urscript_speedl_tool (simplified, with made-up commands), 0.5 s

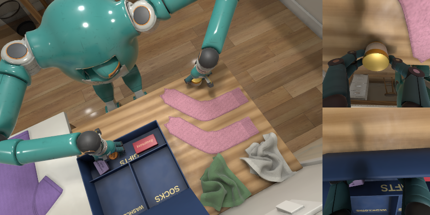R -284 824 137, 0 100 0, 90 0 43, 44, tips 0 -31 146, 12 29 146, -12 31 147. L 87 816 479, -10 97 23, -91 0 -42, 50, tips 0 34 145, 12 -33 146, -12 -33 146. Base. Camera 852, -9 92 38, 100 9 0

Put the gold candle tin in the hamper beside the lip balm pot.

right: speedl(in_tool([0.000, 0.000, -0.028, 0.00, 0.00, 0.00]), a=5)
right: rq_move(160)
right: set_thumb([0.000, 0.004, 0.000])
right: set_index([0.000, 0.000, 0.000])
right: set_middle([0.000, 0.000, 0.000])
left: speedl(in_tool([-0.005, 0.001, -0.028, 0.00, 0.00, 0.00]), a=5)
left: rq_move(184)
left: set_thumb([0.000, 0.000, 0.000])
left: set_index([0.000, 0.000, 0.000])
left: set_middle([0.000, 0.000, 0.000])
set_base([0.000, 0.000, 0.000])
